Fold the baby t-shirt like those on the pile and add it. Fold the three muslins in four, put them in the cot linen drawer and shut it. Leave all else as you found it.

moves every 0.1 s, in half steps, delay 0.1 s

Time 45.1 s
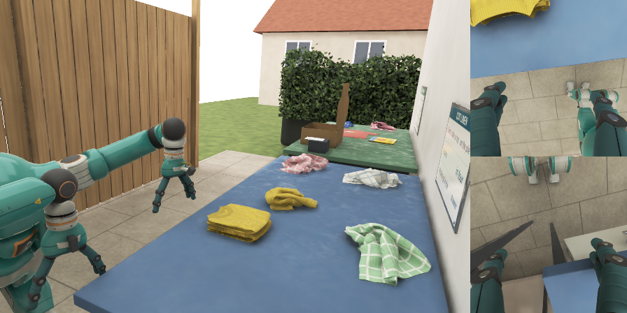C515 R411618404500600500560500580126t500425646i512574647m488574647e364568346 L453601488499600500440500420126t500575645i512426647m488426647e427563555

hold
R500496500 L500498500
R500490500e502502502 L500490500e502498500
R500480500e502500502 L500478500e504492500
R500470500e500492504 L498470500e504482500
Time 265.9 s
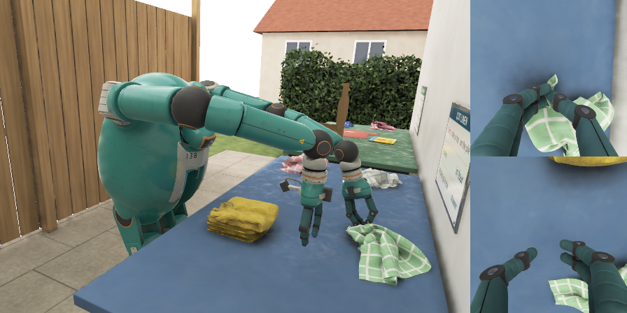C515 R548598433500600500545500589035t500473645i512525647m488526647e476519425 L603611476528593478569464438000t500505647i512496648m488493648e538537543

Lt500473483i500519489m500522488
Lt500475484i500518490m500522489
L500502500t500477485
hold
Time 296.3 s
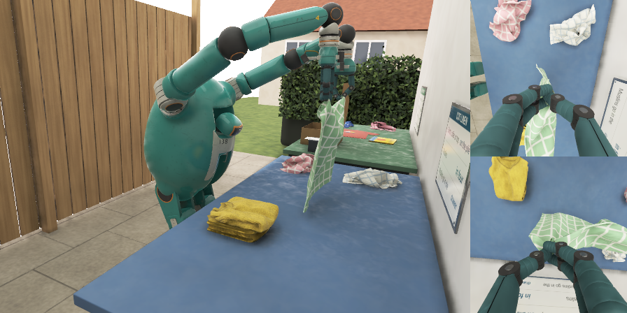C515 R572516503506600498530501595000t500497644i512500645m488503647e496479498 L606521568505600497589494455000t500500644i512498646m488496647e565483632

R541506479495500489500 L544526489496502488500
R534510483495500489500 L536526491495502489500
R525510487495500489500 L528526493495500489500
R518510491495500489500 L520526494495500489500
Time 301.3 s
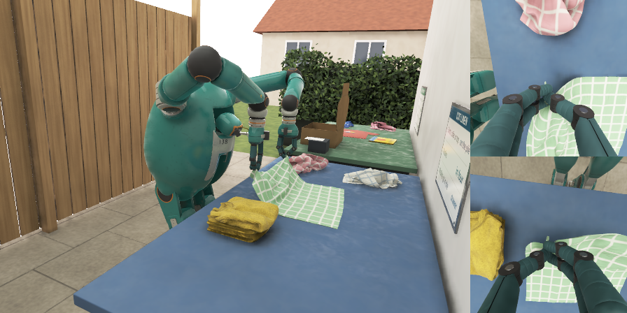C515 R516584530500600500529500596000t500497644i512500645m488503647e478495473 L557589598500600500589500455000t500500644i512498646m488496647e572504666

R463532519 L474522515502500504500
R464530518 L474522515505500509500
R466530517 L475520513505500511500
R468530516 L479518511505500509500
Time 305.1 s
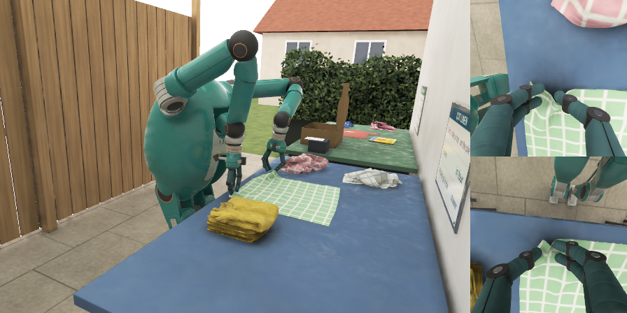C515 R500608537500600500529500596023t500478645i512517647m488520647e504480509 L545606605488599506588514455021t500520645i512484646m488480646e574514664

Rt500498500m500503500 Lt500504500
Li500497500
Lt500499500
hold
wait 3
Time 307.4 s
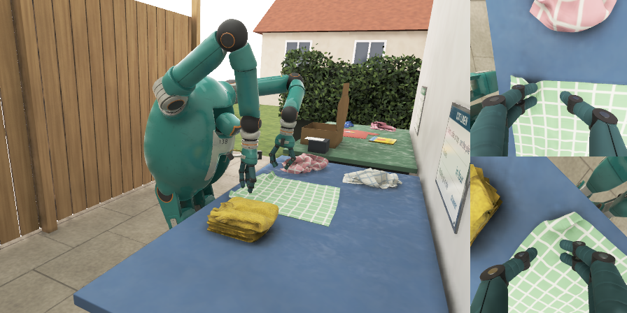C515 R514601526500600501470499596034t500474646i512525646m488525647e495473503 L555600600491600504590510457035t500526645i512475647m488474646e573509663

R543504469498464501500e484540443 L531506477498498496500
R543502469499464498500e483538450 L531504477497498495500
R542506472500466500500e488544455 L527506479
R540504473500466500500e489542461 L527506479498498496500
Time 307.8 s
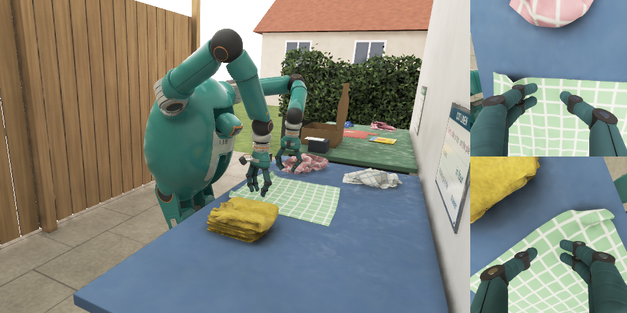C515 R525602519500600501444499583034t500474646i512525646m488525647e491484488 L562601594494600503590506457035t500526645i512475647m488474646e575511659

R538504474499464498500e490540467 L526506480498498496500
R533508476499464498500e494542471 L522508482498500496500
R529506478500466500500e493538474 L520508483498500496500
R527508482500466500500e498530483 L518510486498498496500
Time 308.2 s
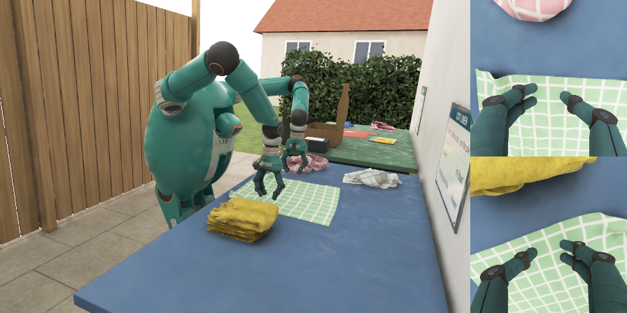C515 R533603514500600501424499565034t500474646i512525646m488525647e489493481 L567603590497600502591504458035t500526645i512475647m488474646e575512656

R522508486499464498500 L512510489497498495500
R513508491497466499500 L510512493
R508510494500474500500 L505514497499498498500
R504516498500482500500 L502516499499498498500
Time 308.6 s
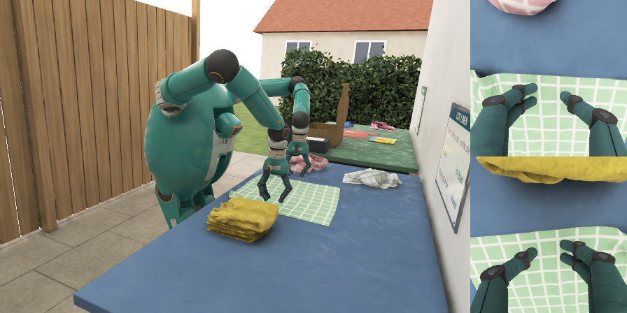C515 R536605511500600500411500546034t500474646i512525646m488525647e489496480 L570605588499600500591501459035t500526645i512475647m488474646e576513654

R502528499500490500500 L500524500499500498500
R500534500 L500532500
R500532500 L500530500
R500524500 L502522499
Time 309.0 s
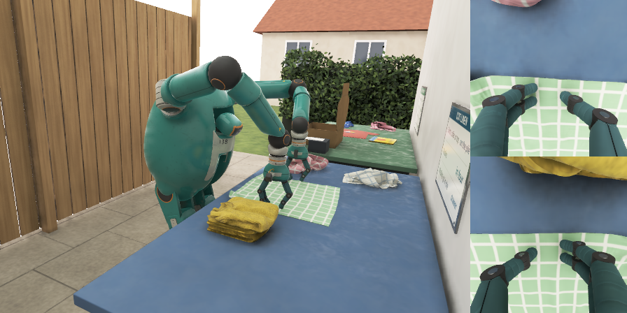C515 R536611511500600500408499540034t500474646i512525646m488525647e491500480 L570611588500600500591500459035t500526645i512475647m488474646e576516653

R500512500 L500512500
hold
Lm500500501
Ri500500501 Li500499501
hold
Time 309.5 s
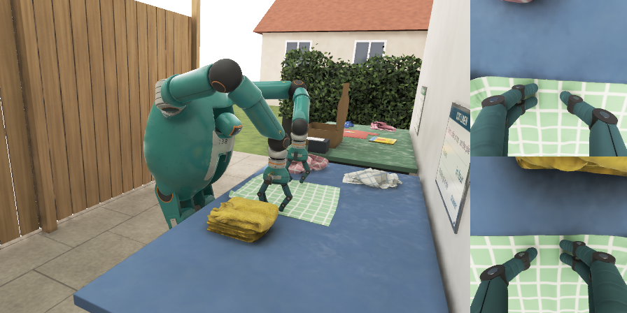C515 R536613511500600500409500540034t500474646i512525646m488525646e492502480 L569612588500600500591501459034t500526645i512476646m488476646e576518653

Rt500505500i500496500m500496500 Lt500495500i500503501m500503501
hold
Rt500505500i500496500m500495500 Li500503501m500503501
Rt500505500i500496500m500496500 Lt500495500i500504501m500504501
Rt500505500i500496500m500496500
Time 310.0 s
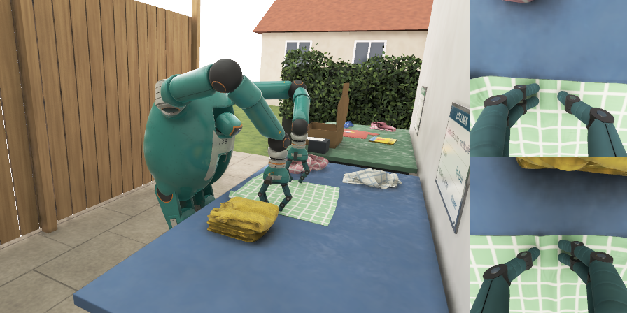C515 R536613511500600500409500540026t500478645i512521646m488521646e492502480 L569612588499600500591501459026t500522645i512478646m488478646e576518653

Rt500505500i500496500m500496500 Lt500495500i500504500m500504500
Rt500505500i500496500m500496500 Lt500495500i500504500m500504500
Rt500505500m500496500 Lt500495500i500504500m500504500
Rt500505500i500496500m500496500 Lt500495500i500504501m500504501
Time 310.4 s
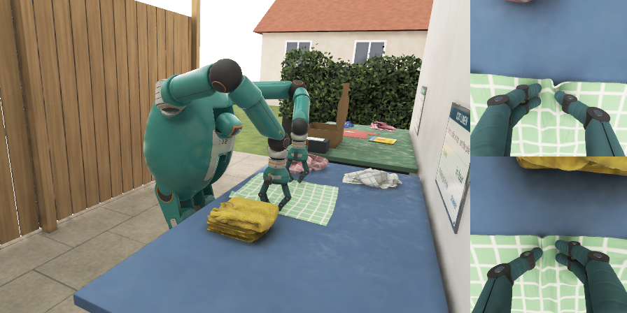C515 R536613511500600500409500540017t500483645i512517646m488517646e492502480 L569612588500600500591500459017t500516645i512483646m488482646e576518653

Rt500505500m500496500 Lt500495500i500503501m500503501
Rt500505500i500496500m500496500 Lt500495500i500503501m500504501
Rt500504500m500496500 Lt500495500i500504500m500504500
Rt500504500i500496500m500496500 Lt500495500i500504500m500504500
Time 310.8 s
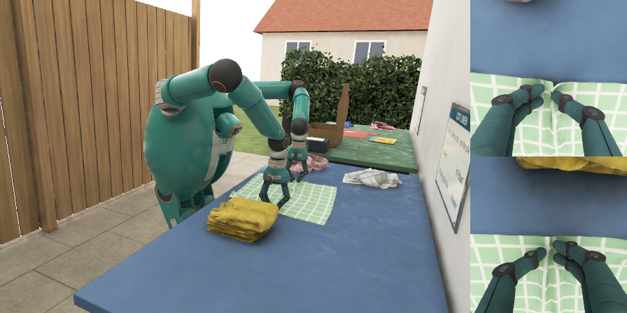C515 R536613511500600500409500540008t500489645i512514646m488513646e492502480 L569612588500600500591500459009t500512646i512486646m488486646e576518653

Rt500504500m500496500 Lt500495500i500504501m500504501
Rt500504500i500496500m500496500 Lt500495500i500504501m500504501
Rt500504500m500495500 Lt500494499i500504500m500505500
Rt500504500i500496500m500495500 Lt500493499i500506500m500506500
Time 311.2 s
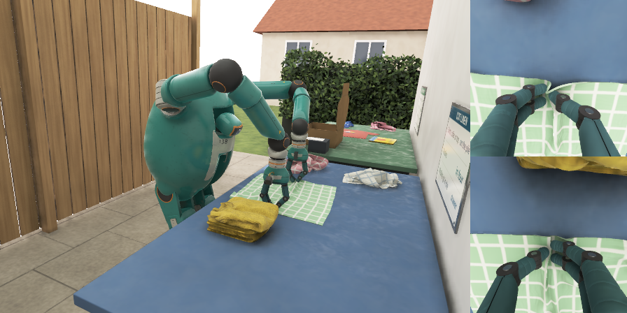C515 R536613511500600500409500540000t500493645i512510646m488509647e492502480 L570612588500600500591500459001t500508647i512490647m488490647e576518653

Rt500499500i500496500m500495500 Lt500498499m500506500
R498506501i500495500m500494500 Li500501500m500504500
Ri500495500m500494500 Lt500488494i500508496m500508496
Rt500501500i500494500m500494500 Lt500478489i500514493m500514493
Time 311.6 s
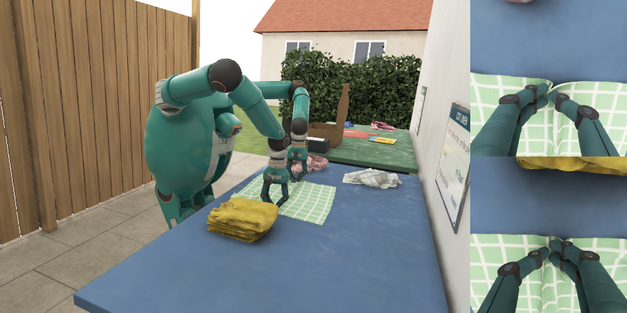C515 R536613511500600500409500540000t500492646i512508647m488506647e492502480 L569612588500600500591500459000t500509647i512492647m488493648e576518653

Rt500501500i500494500m500498500 Lt500472484i500520490m500519490
Rt500502499i500498499m500498499
Rt500511495i500492496m500491496
Rt500520490i500486493m500484492
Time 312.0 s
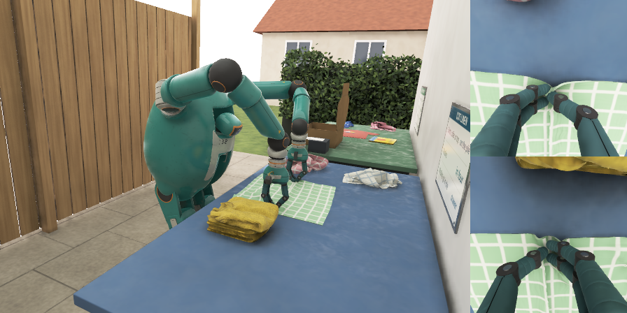C515 R536613511500600500409500540000t500491646i512505647m488503647e492502480 L570612588500600499591500459000t500505646i512495646m488493646e576518653

Rt500526485i500481489m500479488
Ri500481490m500481489
Rt500518489
Ri500486492
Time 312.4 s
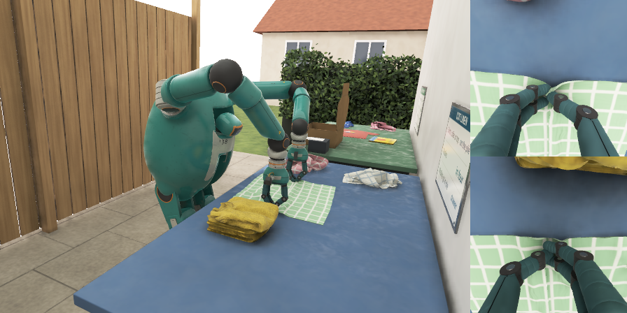C515 R536613511500600500409500541000t500499643i512500644m488498645e492502480 L570612588500600500591500459000t500505646i512495646m488493647e576518653

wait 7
L499506503
hold
hold
hold
hold
hold
R502502499
hold
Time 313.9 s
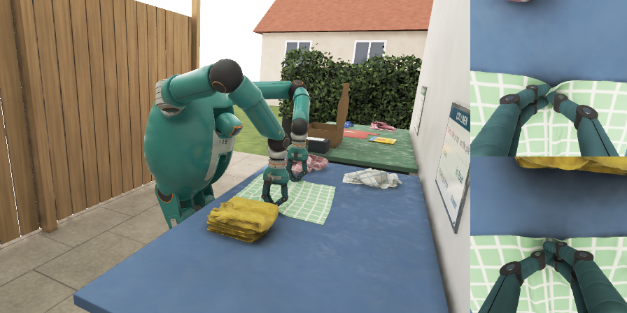C515 R536613511500600500409500541000t500499643i512500644m488498645e492502480 L570612588500600500591500459000t500505646i512495646m488493647e576518653

hold
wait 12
R500496500 L499500503
R500486500e499486503 L499492503
R501476502e496478505 L500480500
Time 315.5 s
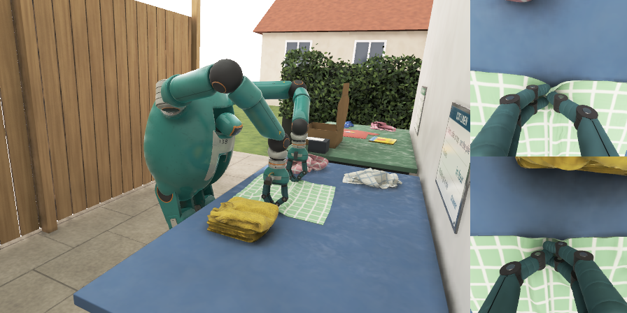C515 R536613511500600500409500541000t500499643i512500644m488498645e492501480 L570612588500600500591500459000t500505646i512495646m488493647e576517653

R501468502 L499468498
R501464502 L499464498
R499470503t500508496i500494497m500495497 L497470499
R501476502 L500474500
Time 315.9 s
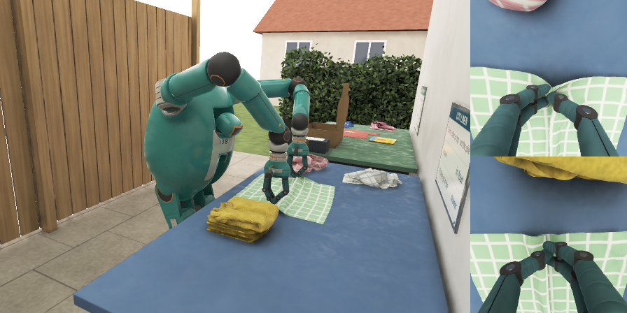C515 R536606511500600500409500541000t500499643i512500644m488498645e490497480 L569605588500600500591500459000t500505646i512495646m488493647e576513655

R500482500 L500482500
R500492500t500506497i500495498m500496497 L500492500
R500498500t500502499i500498499m500500499
Rt500498500i500501500m500503500
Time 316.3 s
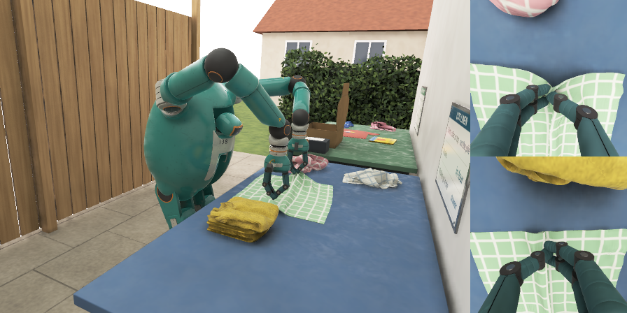C515 R536602512500600500409500540000t500498643i512501645m488500645e489495480 L569602588500600500591500459000t500505646i512495646m488493647e575512655

Rt500496501i500502501m500503501
hold
R500502500t500496501i500503501m500504501
R500504500t500486502i500513502m500515502
R500508500t500472503i500524502m500528503
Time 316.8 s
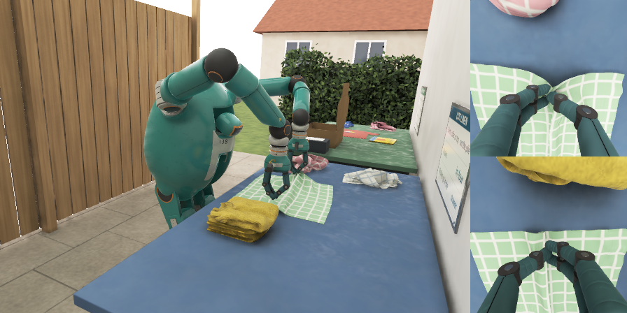C515 R536602512500600500409500541000t500496643i512503646m488502645e489495480 L570601588500600500591500459000t500505646i512495646m488493647e575512655

R498508501t500470501i500527500m500531501
R497508499t500478500i500522500m500523500
R497508499i500514499
R499508498
